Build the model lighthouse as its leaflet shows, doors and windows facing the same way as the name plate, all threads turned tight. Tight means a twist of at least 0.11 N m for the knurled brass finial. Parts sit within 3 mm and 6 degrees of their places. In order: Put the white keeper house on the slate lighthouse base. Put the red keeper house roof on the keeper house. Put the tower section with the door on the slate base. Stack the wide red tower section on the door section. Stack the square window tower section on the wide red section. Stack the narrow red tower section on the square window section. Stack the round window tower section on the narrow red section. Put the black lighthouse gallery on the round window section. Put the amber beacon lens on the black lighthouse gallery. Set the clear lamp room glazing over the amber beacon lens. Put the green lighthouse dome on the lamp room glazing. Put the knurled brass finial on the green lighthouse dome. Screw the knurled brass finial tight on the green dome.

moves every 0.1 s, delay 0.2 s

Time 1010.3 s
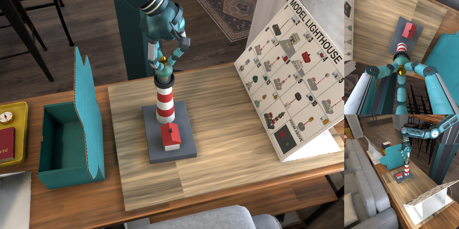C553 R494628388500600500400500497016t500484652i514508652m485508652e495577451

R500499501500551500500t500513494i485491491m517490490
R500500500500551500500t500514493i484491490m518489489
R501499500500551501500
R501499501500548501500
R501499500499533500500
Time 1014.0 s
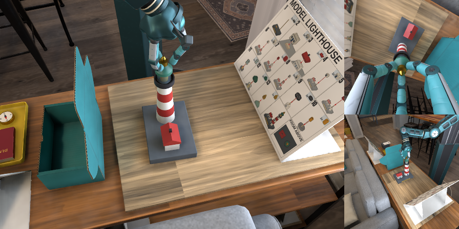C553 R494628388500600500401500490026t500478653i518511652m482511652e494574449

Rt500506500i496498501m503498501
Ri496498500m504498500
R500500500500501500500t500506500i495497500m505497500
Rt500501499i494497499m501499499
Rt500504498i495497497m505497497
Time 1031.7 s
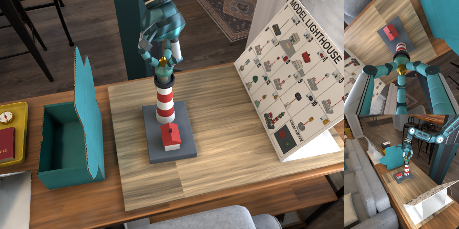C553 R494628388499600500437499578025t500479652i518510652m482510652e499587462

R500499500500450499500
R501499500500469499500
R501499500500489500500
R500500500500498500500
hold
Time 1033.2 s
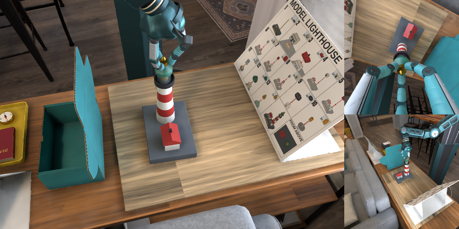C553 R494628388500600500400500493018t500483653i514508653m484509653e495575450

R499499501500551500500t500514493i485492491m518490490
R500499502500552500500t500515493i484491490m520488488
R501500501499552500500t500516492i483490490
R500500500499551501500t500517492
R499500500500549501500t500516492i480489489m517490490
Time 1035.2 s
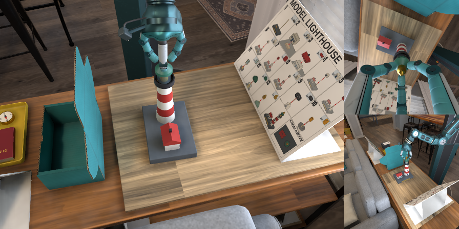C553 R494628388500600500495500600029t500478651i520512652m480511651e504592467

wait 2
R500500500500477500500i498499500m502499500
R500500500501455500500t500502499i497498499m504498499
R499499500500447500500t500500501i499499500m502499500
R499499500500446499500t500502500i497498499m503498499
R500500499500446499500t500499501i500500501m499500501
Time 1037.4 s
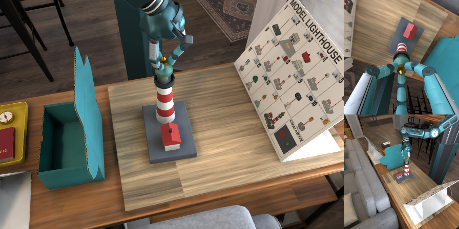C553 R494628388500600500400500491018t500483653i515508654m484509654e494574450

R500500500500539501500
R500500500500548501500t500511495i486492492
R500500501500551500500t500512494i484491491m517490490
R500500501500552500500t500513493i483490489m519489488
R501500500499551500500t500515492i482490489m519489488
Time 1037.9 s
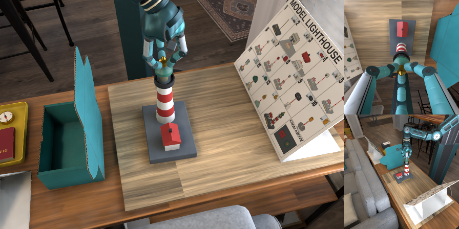C553 R494628387499600500408499539015t500484652i513508652m485509653e496582457

R501500499499551501500
R500500500500549501500
R501499501500534500500
R502499500499518500500
R501499499499509501500
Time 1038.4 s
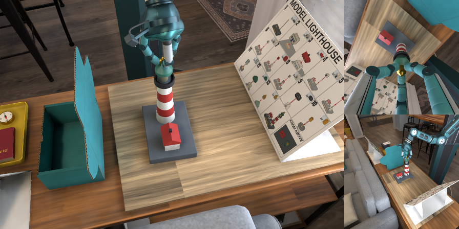C553 R494628388500600501477499597015t500485651i513508652m485509652e503591466

R500500499500504501500
hold
hold
Rt500495500i500500498m501500498
Rt500493500i504502500m496502500
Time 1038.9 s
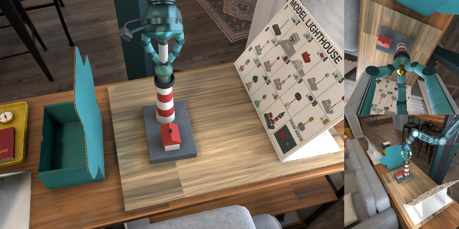C553 R494628388500600500495500600015t500484652i514508652m486508652e504592467

R500499500500501500500t500494499
Rt500496499i504502499m496502499
Rt500501500i505503500m496503499
Rt500501501i504502500m496502500
Ri502501501m498501501
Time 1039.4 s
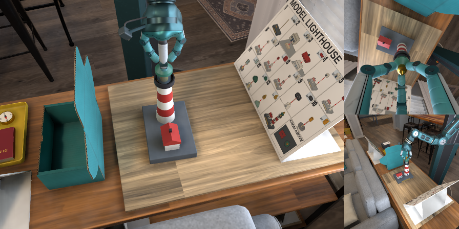C553 R494628388500600500495500600026t500478651i518510651m482510651e504592467

R500501500t500500501
hold
hold
hold
R500499501500477500500
R500500501500455500500t500504498i495497498m504497498
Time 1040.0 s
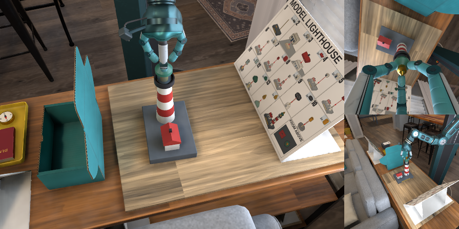C553 R494628388500600500495500600029t500479652i521512652m479512652e504592467

R499500500500447499500t500500501i498499500m501499500
R499500499500446499500t500501499i498499499m502499499
R499499499500445499500t500505499i494497498m506497498
R500499500500446499500t500499500i500500501m500500501
R501499500500446499500
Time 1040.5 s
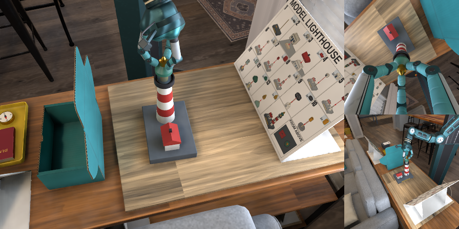C553 R494628388499600500430499571025t500480652i518510652m481511651e499587462

R500499500500450499500t500496501i503502502
R500499500500469499500
R500499500500489500500
hold
hold
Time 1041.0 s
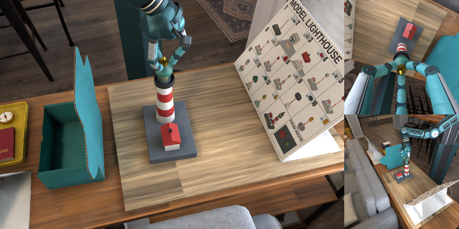C553 R494628388500600500400500492026t500479652i518511653m481511652e494575450

Rt500502500i497498500m502499500
Rt500505500i495497500m504498500
R500501500500501500500
Rt500505500i495497500m504498500
R500500500500501500500t500501500i499499499m501500500
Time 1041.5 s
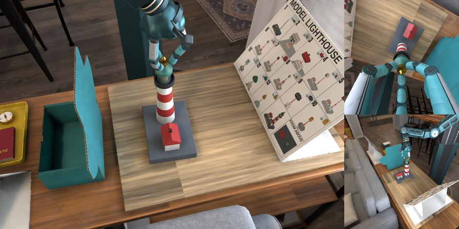C553 R494628388500600500400500490023t500480652i517510653m483510652e494574450

R500500500500504500500t500505497i492495495m507496496
R500500500500521500500t500511495i485491491m514492492
R500500500500539500500t500515492i480489488m519489488
R500500500500548500500
R500499501500551500500t500513493i482490489
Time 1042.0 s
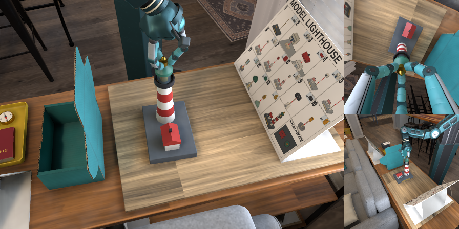C553 R494628388500600500400500504017t500483652i514508652m485509652e495577452

R501499502500552500500
R502499501500552500500i483491490
R501499500500551501500
R501500500500548501500
R502499500499534501500
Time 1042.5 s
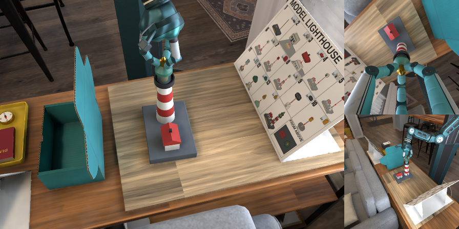C553 R494628388501600501436500577015t500483652i513508652m486508651e500589463

R502499499499518501500
R501499498500509500500m516490490
R500499498500504500500
R500499499500502501500
hold
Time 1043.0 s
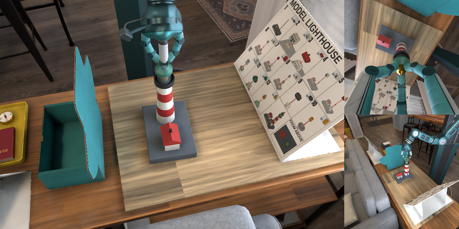C553 R494628388500600500494500600015t500483652i513508652m486508651e504592467

hold
R500499499500500500500t500495500i501500499m498501499
Rt500493500i504502500m496502500
Rt500494499i504502500
Rt500496499i504502499m496502499
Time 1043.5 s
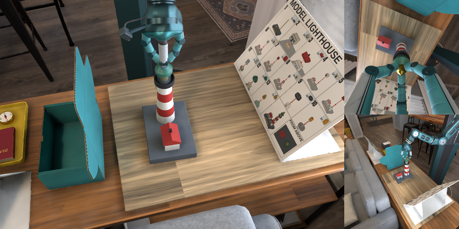C553 R494628388500600500495500600016t500483652i514508652m486508651e504592467

Rt500501500i505503499m495503499
Rt500501501i503502500m497502501
hold
Rm500500502
Rt500500501
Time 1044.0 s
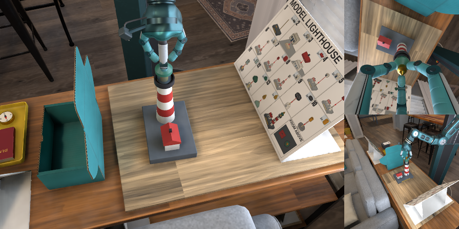C553 R494628388500600500495500600028t500478651i519511651m480512650e504592467

hold
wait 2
R500500500500478500500i498499500m502499500
R500500500500456500500t500503499i497498499m503498499
R499500500500448499500t500506498i493496498m508496497
R500500500500452499500t500501500i499500500m501499500
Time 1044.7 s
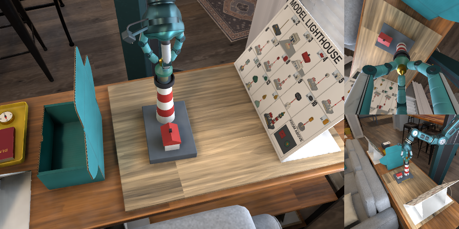C553 R494628388499600500473500596028t500478653i520511652m480512652e503591466

R500499499499470499500t500498501
R500499500500489499500
Rm498501501
R500500500500500500500
R500500500m499500500
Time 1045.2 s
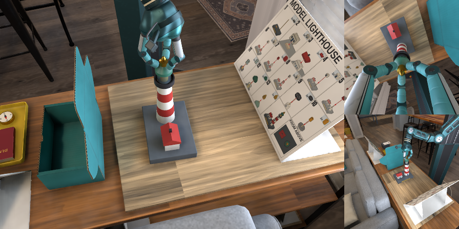C553 R494628388500600500426500567025t500479653i518510652m482510652e498587461

Rt500503500i499499501m503499500
Rt500505500i497498501m505497500
R500500500500501500500t500506500
Rt500505500i495497500m505497500
Rt500501500i495497500m500500499
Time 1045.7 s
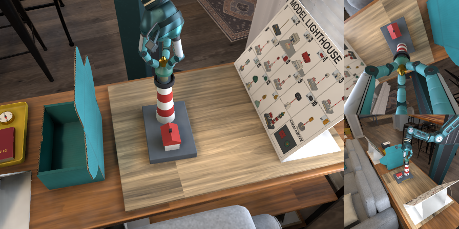C553 R494628388500600500426500567021t500482653i517510653m484509653e498587461

R500500500500501500500t500504498i496498498m505497498
R500500500500504500500t500509496i490494494m511493494
R500501500500519500500t500513494i486492491m516491492
R500500500500535501500
R500500501500544501500
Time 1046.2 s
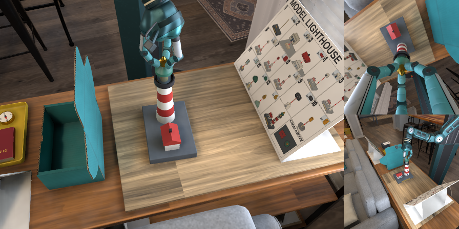C553 R494628388500600500431500572016t500484653i514508653m485509653e498587462

R500500501500544500500t500512494i485491492m516490491
R501499501500531500500t500513493i484491490m519489489
R501499500499517500500t500516492i482490489m520488488
R500500499500508500500m519489488
R500500499500504501500
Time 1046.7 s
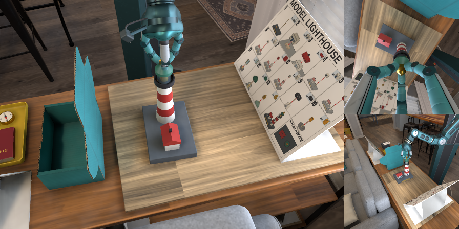C553 R494628388500600500489500599015t500484653i514508652m486508653e503591467

hold
hold
Rt500496499i499500498m500500498
Rt500495499i504502500m496502500
Ri504502499
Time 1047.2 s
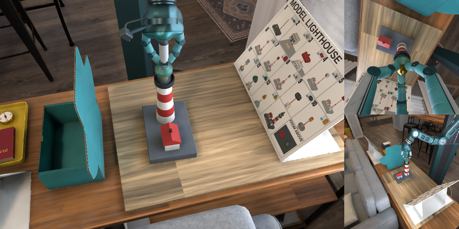C553 R495628387500600500495500600015t500486652i515509652m486508652e504592467

Rt500495498i504502499m496502499
Rt500495500i504502500m495503499
Rt500497501i502501501m496502500
Rm498501501
R500500501t500501501
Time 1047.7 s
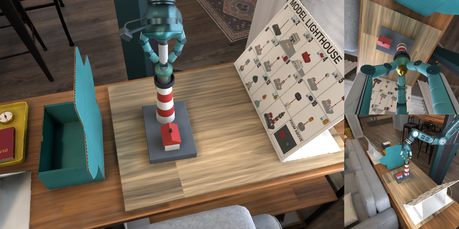C553 R494628387500600500495500600028t500478651i520512651m481511651e504592467

hold
hold
hold
R500500500500478500500i498499500m502499500
R500500500501455500500t500502499i497498499m503498499
R499499500500447499500t500506498i492495497m508496497
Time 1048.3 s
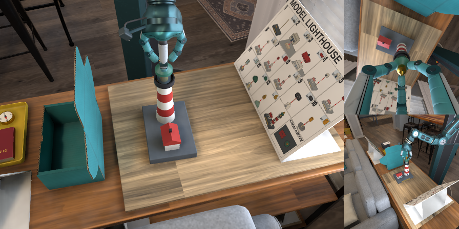C553 R494628388500600500495500600029t500478652i521512652m479512652e504592467

R499499500500446499500t500501500i499499500m501500500
R500499499500446499500t500503499i495497498m504498498
R500499499500446499500t500497502i503502502m497502502
R500500500500446499500t500497501
R500500500500449499500t500497501
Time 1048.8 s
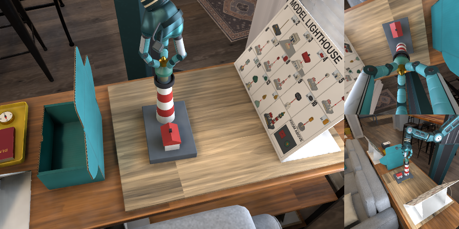C553 R494628388499600500417499556021t500481651i516509651m484509651e497585460

R501499500500468499500
hold
hold
hold
Rt500505500i495497500m504498500
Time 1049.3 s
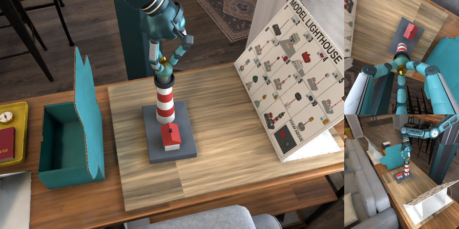C553 R494628388500600500401500490026t500478652i518511653m481511652e494575450

hold
R499500499t500505500i495497500m504497500
R499500499500501500500t500505500i499499499m502499500
R500500500t500502499i496497498m504498498
R500500500500504500500t500508496i489494494m511493494
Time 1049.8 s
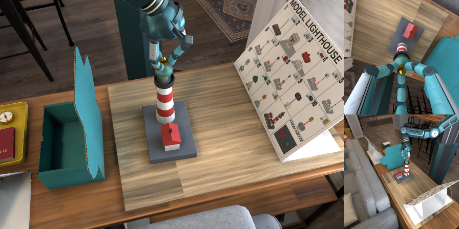C553 R494628388500600500400500490019t500483653i515509653m484509653e494574449

R500501500500521501500t500513493i482490490m518490490
R500500500500539501500t500515492i480489488m520489488
R499500500500548500500
R499500501500551500500
R500499502500552500500
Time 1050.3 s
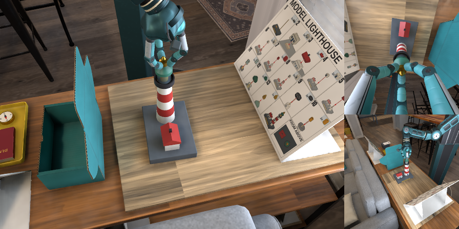C553 R494628387499600500402499521015t500485652i513508652m485509652e495580454

R502499501499552500500t500514493i483490490
R501500500499552501500
R501500500500549501500
R502499500500534500500
R502499499499518500500
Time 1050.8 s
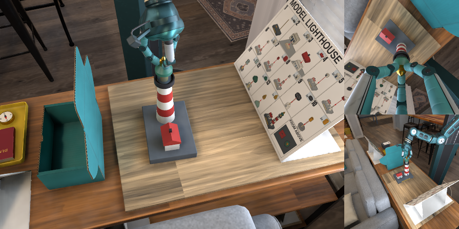C553 R494628388500600500469500595015t500484652i513507652m485508652e501590465

R501500499499508501500m517489489
R500500499500504501500
hold
hold
Rt500495500i500500499m499501499
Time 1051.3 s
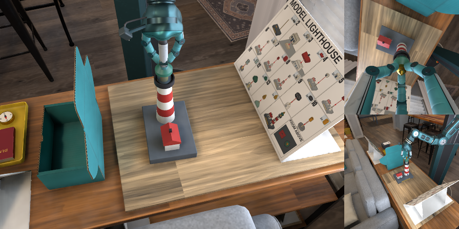C553 R494628388500600500495500600015t500484652i514508653m486508652e504592467

Rt500493500i504502500m496502500
Rt500494499
Ri504502499m496502499
Rt500501500i505503499m496503499
Rt500501501i504502500m497502500
Ri502501501m498501501
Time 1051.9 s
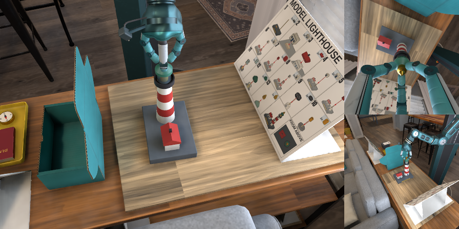C553 R494628388500600500495500600025t500478651i517510652m482510651e504592467

Rm500500502
hold
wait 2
R500500500500478500500i499500500
R500500500500455500500t500503499i495497498m505497498
R499499500500447499500t500500501i498499500m502499500
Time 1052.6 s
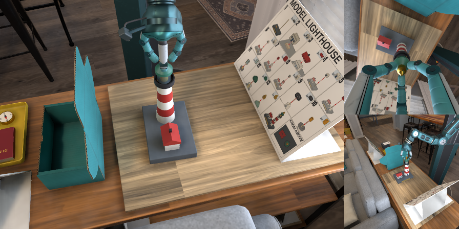C553 R494628388500600500495500600029t500479652i520512653m480512653e504592467

R499499500500446499500t500502499i496498498m504498498
R500499499500446499500t500499501i501501501m499501501
R500500499500446499500t500499500
R500500500500446500500
R500499500500450499500
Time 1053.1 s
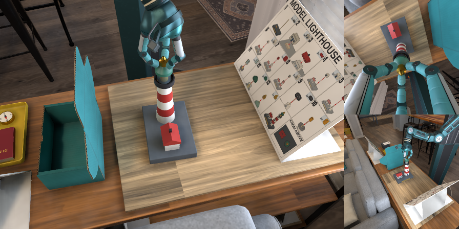C553 R494628388499600500423500564023t500480652i517510652m483510652e497585459

R501499500500468499500
hold
hold
hold
Rt500505500i495497500m505497500
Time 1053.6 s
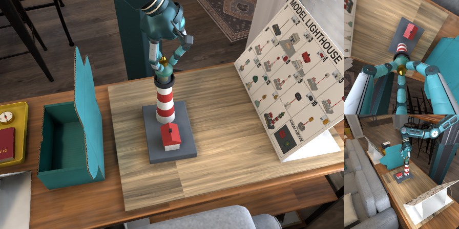C553 R494628388500600500401500490026t500479652i518511653m482511653e494575450

hold
Rt500505500m505497500
R500500500500501500500t500505500i499499499m501499499
R500500500t500503498i495497497m506497497
R500500500500504500500t500508496i487493493m513492493
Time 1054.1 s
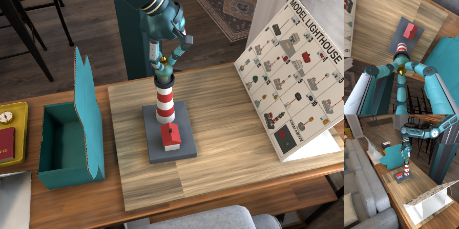C553 R494628388500600500400500490019t500483653i515509653m484509653e494575450

R499500499500521500500t500513493i481489489m520489489
R499500500500539500500t500514493i480489489m520488488
R500499500500548501500
R500499500500551500500i482490489
R501500501500552500500
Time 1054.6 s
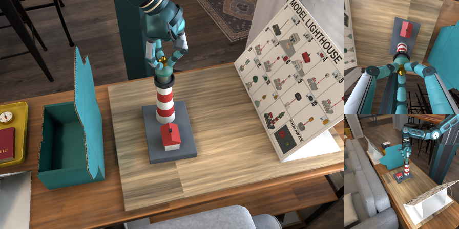C553 R494628388500600500402500521015t500484652i513508652m486508652e495580454

R502500501499552500500i483491490
R501500500499552501500
R500500500500549501500
R501499500500534500500
R501499499499518501500
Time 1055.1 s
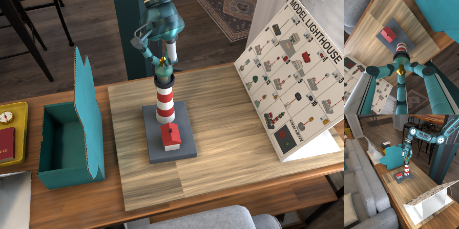C553 R494628388500600500461500592015t500484652i513508652m486508652e501590465

R501499498499508501500
R500500498500504501500
Rt500515492i482489489m517489489
hold
hold
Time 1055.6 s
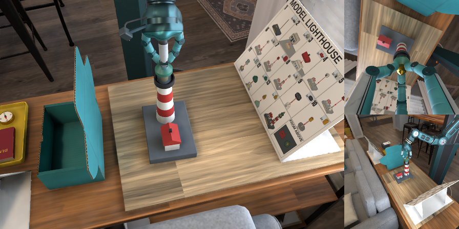C553 R494628388500600500494500600015t500484652i514508652m486508652e504592467

Rt500493500i504502499m496502499
hold
Rt500494499i504502499m496502499
Rt500497500i504502499m496502499
R500500501t500501501i504503501m495503501
Ri503502501m497502501
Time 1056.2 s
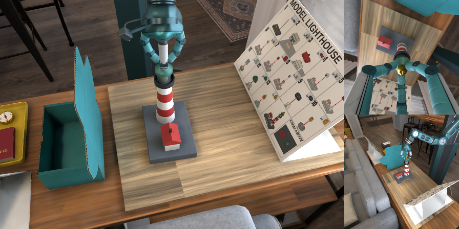C553 R494628387500600500495500600024t500478652i517510651m483510651e504592467

hold
Ri500500501m500500501
hold
Rt500499500
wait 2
R500489500t500494500i503502500m497502500
R500476501t500488500i508505500m492505500
